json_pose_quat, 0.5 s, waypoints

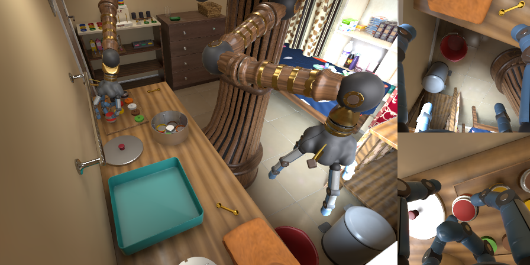R 751 -256 108, 32 5 -95, -93 -15 -32, 19, tips 0 -64 179, 30 0 179, 0 -26 113, -29 0 178. L 557 674 283, 0 0 -100, 70 -71 0, 195, tips 0 110 179, 110 0 179, 0 -110 179, -110 0 179. Base. Camera 1065 709 798, -53 -52 -67, -71 71 1
{"right": {"position": [0.751, -0.256, 0.108], "rotation": [0.125, -0.752, 0.639, -0.106], "gripper": 0.019, "thumb": [0.000, -0.064, 0.179], "index": [0.030, 0.000, 0.179], "middle": [0.000, -0.026, 0.113], "ring": [-0.029, 0.000, 0.178]}, "left": {"position": [0.557, 0.674, 0.283], "rotation": [0.002, -0.925, -0.380, 0.002], "gripper": 0.195, "thumb": [0.000, 0.110, 0.179], "index": [0.110, 0.000, 0.179], "middle": [0.000, -0.110, 0.179], "ring": [-0.110, 0.000, 0.179]}, "base": [0.000, 0.000, 0.000]}

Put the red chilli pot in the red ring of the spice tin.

{"right": {"position": [0.697, -0.174, 0.123], "rotation": [0.116, -0.690, 0.705, -0.116], "gripper": 0.018, "index": [0.024, 0.000, 0.176], "ring": [-0.022, 0.000, 0.175]}, "left": {"position": [0.557, 0.675, 0.283]}}
